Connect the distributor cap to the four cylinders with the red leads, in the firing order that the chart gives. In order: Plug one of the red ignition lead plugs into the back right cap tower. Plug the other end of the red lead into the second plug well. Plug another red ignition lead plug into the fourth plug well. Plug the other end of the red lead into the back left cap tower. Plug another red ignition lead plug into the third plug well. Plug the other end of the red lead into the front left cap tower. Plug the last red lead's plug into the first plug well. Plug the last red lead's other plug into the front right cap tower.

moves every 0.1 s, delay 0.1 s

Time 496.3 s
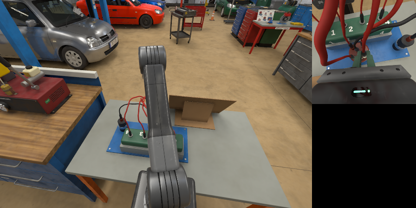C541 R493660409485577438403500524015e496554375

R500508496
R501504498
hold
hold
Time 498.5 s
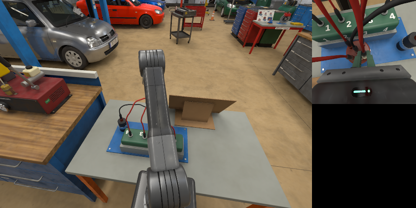C541 R494668408485577438403500524015e496558378

hold
hold
hold
R500505499
R500510498
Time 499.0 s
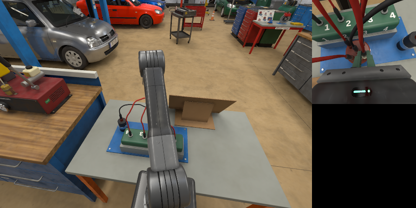C541 R494669408485577438403500524015e496558378

R500511498
R500511498
R500510498
R500507498
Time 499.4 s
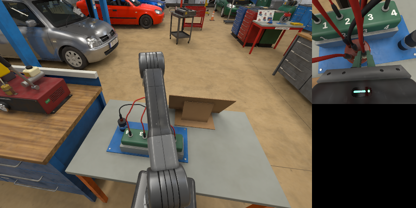C541 R494671409485577438403500523015e495560380

R500507498501500500500
hold
hold
R500503498
R500499498
